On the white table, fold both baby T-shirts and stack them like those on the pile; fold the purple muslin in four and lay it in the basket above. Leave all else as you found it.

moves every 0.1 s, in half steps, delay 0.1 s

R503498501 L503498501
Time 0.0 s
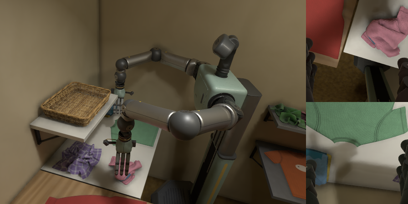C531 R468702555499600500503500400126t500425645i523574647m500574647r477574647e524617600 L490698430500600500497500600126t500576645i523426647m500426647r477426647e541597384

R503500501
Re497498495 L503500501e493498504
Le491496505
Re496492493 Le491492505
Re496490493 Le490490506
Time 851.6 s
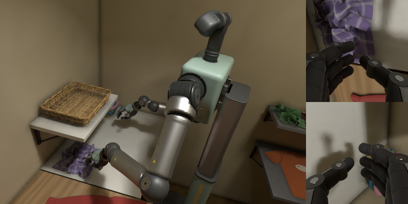C531 R473720550437575519428434522008t500486645i523512647m500512647r477512647e598681519 L447730448449581530570559459007t500513645i523488647m500488647r477488647e524650363

L481498550500508500500 B493497524
L481498548500510500500 B493497524
L483496547500510500500 B493497523
L483496547500510500500 B493497523
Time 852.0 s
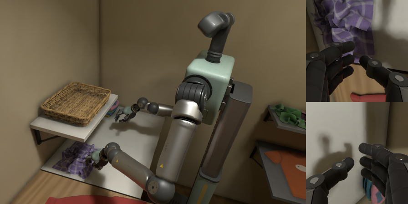C531 R470720541435575514427434516008t500486645i523512647m500512647r477512647e597681520 L447730448449581530570559459007t500513645i523488647m500488647r477488647e530656365

L485498546500508500500 B493498522
L482498545500508500500 B494498522
L483498542500508500500 B494498521
L485496539500508500500 B494498520
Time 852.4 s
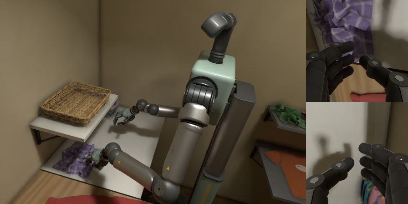C531 R469720532434575510426434512008t500486645i523512647m500512647r477512647e597681520 L447730448449581529570559460007t500513645i523488647m500488647r477488647e535660368

L486496536501506502500 B495498518
L489498534501506502500 B495498516
L490498531500506500500 B496498515
L491496528500506500500 B496499513
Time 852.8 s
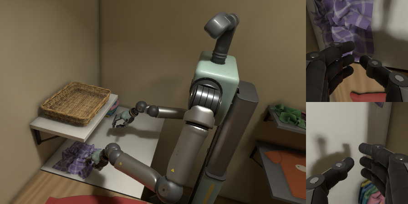C531 R468720525434575506425434507008t500486645i523512647m500512647r477512647e597681520 L448730447449581529570559460007t500513645i523488647m500488647r477488647e539663370

L491498524500504500500 B497499512
L491498521500504500500 B497499510
L497498518 B497499509
L496498514500502500500 B498499506
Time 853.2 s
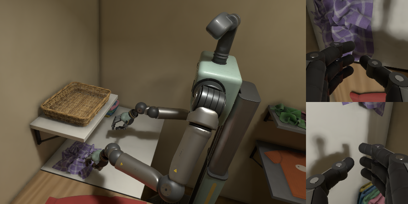C531 R468720520434575504425434505008t500486645i523512647m500512647r477512647e596681520 L447730447449581529570559460007t500513645i523488647m500488647r477488647e541664372

L499498510500502500500 B499499505
hold
hold
L501498502
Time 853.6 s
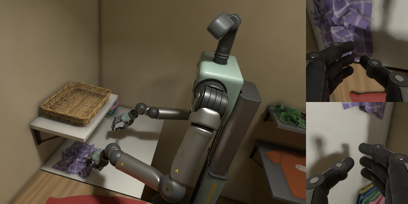C531 R468720519434575503425434504008t500486645i523512647m500512647r477512647e596681520 L448730447449581529570559460007t500513645i523488647m500488647r477488647e542664373

hold
hold
R491506489501498497500
R482514476500494496500
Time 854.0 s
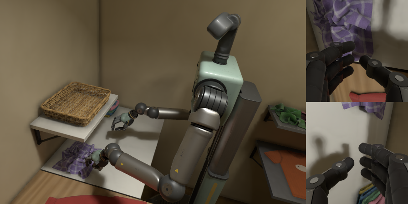C531 R467721519434575503425434503008t500486645i523512647m500512647r477512647e596681520 L448730447449581529570559460007t500513645i523488647m500488647r477488647e542665373

R477516472500494496500
R477518472500494496500
R477518472501494495500
R479516471500492493500e461496504
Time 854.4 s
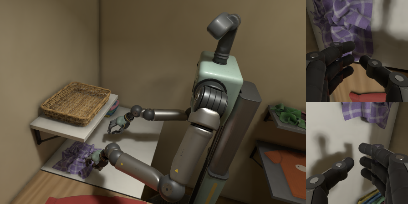C531 R462725512437578500422437500008t500486645i523512647m500512647r477512647e590680519 L447730447449581529570559460007t500513645i523488647m500488647r477488647e542665373

R480516473499492494500e461496513
R478518474500494496500e460496511
R477518472500494496500e458494508
R479516471499494494500e458492508
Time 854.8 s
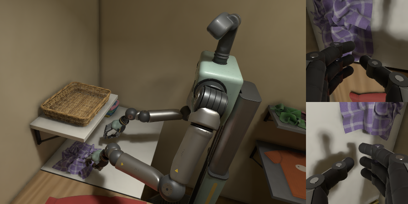C531 R457729505441580497420440496008t500486645i523512647m500512647r477512647e582679520 L448730447449581529570559460007t500513645i523488647m500488647r477488647e542665373

R479516471499494494500e458490503
R480516473500494496500e460490502
R488508484501496497500
hold
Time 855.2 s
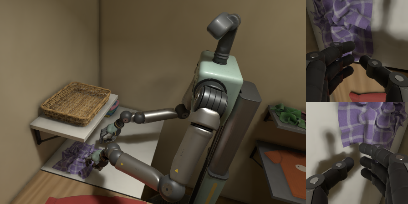C531 R451733499444583495418444492008t500486645i523512647m500512647r477512647e573677522 L448730447449581529570559460007t500513645i523488647m500488647r477488647e542664373

hold
hold
R501498502
hold
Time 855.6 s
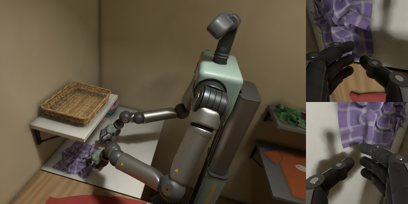C531 R452733499444583495417444492008t500486645i523512647m500512647r477512647e572677522 L448730447449581529570559460007t500513645i523488647m500488647r477488647e542664373

hold
Re494500517
Re490500531
R498500501 L497500502
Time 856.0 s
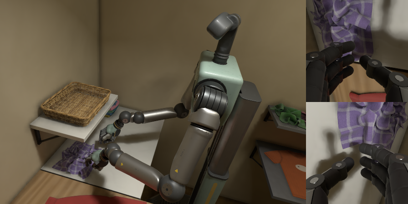C531 R451733499444583495418444492008t500486645i523512647m500512647r477512647e572677523 L448730447449581529570559460007t500513645i523488647m500488647r477488647e542664373

R491504496499498498500e480494505 L488504503499500498500
R484506493 L480506502498498497500
R480506493499500498500 L475508501498498497500
R481506490499500498500 L475508501498498497500
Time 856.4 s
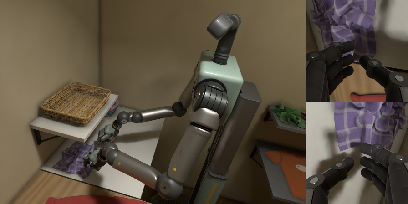C531 R448734498445583494417445491008t500486645i523512647m500512647r477512647e568676526 L444732447450582528572557460007t500513645i523488647m500488647r477488647e540665375

R481504490 L476508502498498497500
R483506494e467486503 L479508503
R481504495501500497500e464484505 L478508501496500498500
R481506495e463484500 L476506502496498498500
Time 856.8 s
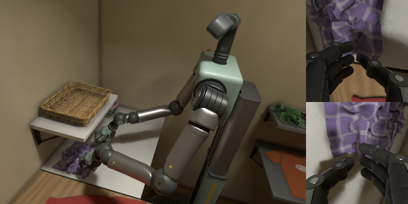C531 R444736496446584494416446491008t500486645i523512647m500512647r477512647e563674525 L439734447452583527573555460007t500513645i523488647m500488647r477488647e535665380

R479506491499500498500 L476508502498498497500
R484508493 L482510501
R494514497 L491518501
R498520501e481490504 L498522501
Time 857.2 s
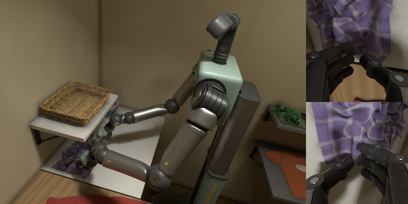C531 R439738494447585494416447491008t500486645i523512647m500512647r477512647e556671524 L433737447453585525575553460007t500513645i523488647m500488647r477488647e531665384

R501522502e479490508 L501524502
R499524503e481490504 L499524503
R499524503 L498524504
R498522501 L499526503
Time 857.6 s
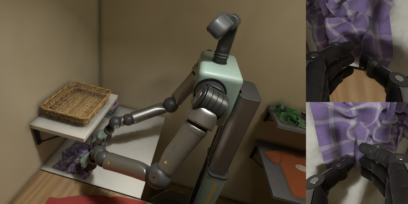C531 R439743494447585494416447491008t500486645i523512647m500512647r477512647e553669525 L433743447453585525575553460007t500513645i523488647m500488647r477488647e530665386

R497522502 L499524503
R498518501 L500518500
L500508500
hold
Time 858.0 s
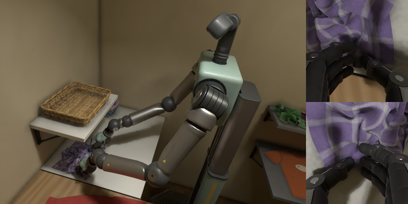C531 R438748494447585494416447491006t500488644i523512647m500512647r477512647e550668523 L432748447453585525575553460007t500513645i523488647m500488647r477488647e529666388

Rt500498501
R504500502
hold
Rt500497502
Rt500496502 L504500502
L504502502
L503502501
Rt500495502 L501502502
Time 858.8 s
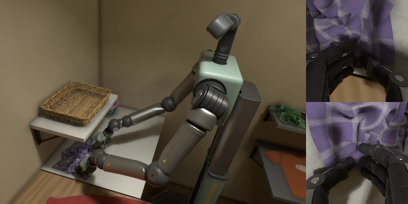C531 R438748494447585494416447491006t500488644i523512647m500512647r477512647e550668523 L432748447453585525575553460007t500513645i523488647m500488647r477488647e529666389

L501502502
L503502501
Rt500495502 L503502501
Rt500494502 Lt500501501
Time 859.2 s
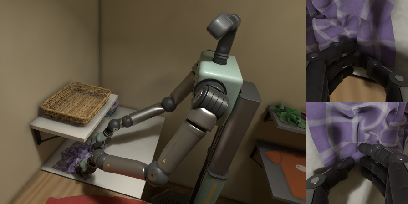C531 R438747494447585494416447491006t500488645i523512647m500512647r477512647e550668523 L432749447453585525575553460006t500513644i523488647m500488647r477488647e529666389

Lt500502501
L501502502t500503501
Rt500494502
Lt500504502
hold
Rt500493502 Lt500505502
hold
L504502502t500506502
R516502507 L513502502499498498500
R532502512501504497500 L525502499t500506502
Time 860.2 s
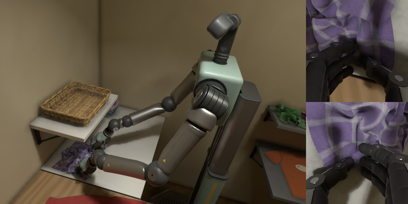C531 R438747494447585494416447491007t500487645i523512647m500512647r477512647e550667523 L432749447453585525575553460006t500512644i523488647m500488647r477488647e529666389

R543502514501506497500 L534502499499498498500
R544502516500506500500 L536502498500496500500t500507502
R542502517500506500500 L534502499500496500500
R541502515 L533502497499496498500t500507502
